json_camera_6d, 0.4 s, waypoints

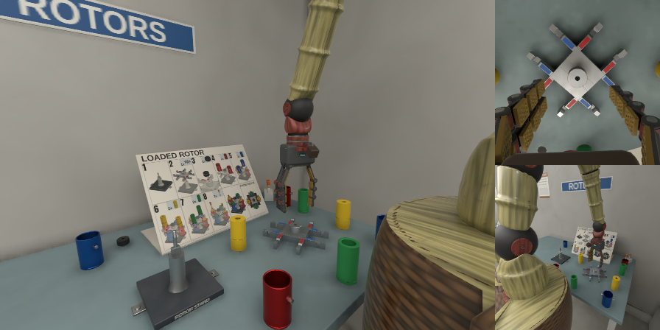R 148 115 674, 2 98 18, 95 -8 31, 88. Base. Camera 349, -2 -98 -18
{"arm": {"position": [0.148, 0.115, 0.674], "rotation": [-0.318, -0.163, 0.934, 0.948, -0.077, 0.310], "gripper": 0.088}, "base": [0.000, 0.000, 0.000]}

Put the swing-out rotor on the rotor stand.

{"arm": {"position": [0.149, 0.141, 0.677], "rotation": [-0.310, -0.167, 0.936, 0.951, -0.070, 0.303], "gripper": 0.056}, "base": [0.000, 0.000, 0.000]}
